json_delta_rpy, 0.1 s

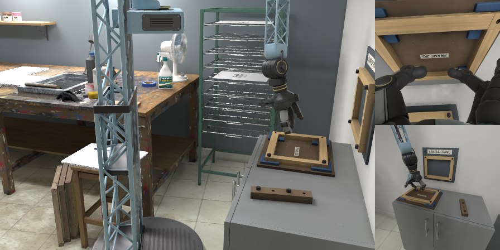R 637 -27 105, 30 -10 -95, 44 90 5, 42, tips 0 -34 158, 30 125 157, 0 32 160, -30 122 160. Camera 125 -1502 641, 4 94 -33, 100 -5 0

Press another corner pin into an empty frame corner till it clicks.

{"arm": {"position": {"x": -8.5, "y": -26.4, "z": 0.7}, "rotation": {"roll": 0.4, "pitch": -0.3, "yaw": -1.0}}}
